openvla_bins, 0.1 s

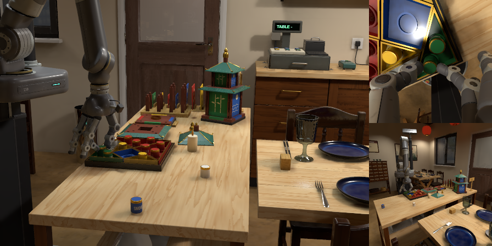R -278 70 1516, -1 97 26, -65 19 -74, 24, tips 0 -26 176, 30 97 176, 0 22 177, -30 97 176. Base. Camera 515, 2 -97 -25

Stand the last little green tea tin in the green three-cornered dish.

128 128 128 128 128 128 16 128 128 128 128 128 128 128 128 128 128 128 128 128 128 128
